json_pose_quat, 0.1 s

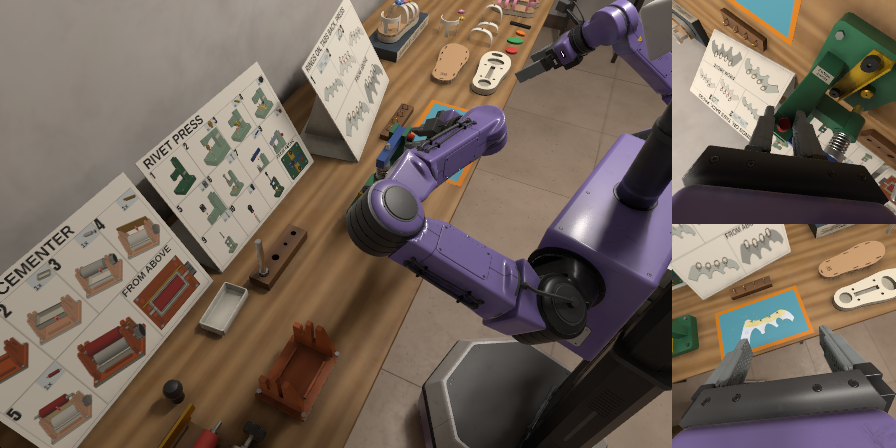R 411 -399 996, 67 6 -74, 9 -100 0, 94. L 483 -11 959, 77 -17 -61, -22 84 -50, 28. Base. Camera 51 756 1649, 43 -50 -75, -75 -66 0
{"right": {"position": [0.411, -0.399, 0.996], "rotation": [0.017, -0.932, -0.042, -0.360], "gripper": 0.094}, "left": {"position": [0.483, -0.011, 0.959], "rotation": [0.395, -0.210, 0.874, -0.192], "gripper": 0.028}, "base": [0.000, 0.000, 0.000]}

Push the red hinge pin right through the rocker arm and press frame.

{"right": {"position": [0.412, -0.398, 0.996]}, "left": {"position": [0.463, -0.005, 0.975], "rotation": [0.395, -0.212, 0.873, -0.191]}}
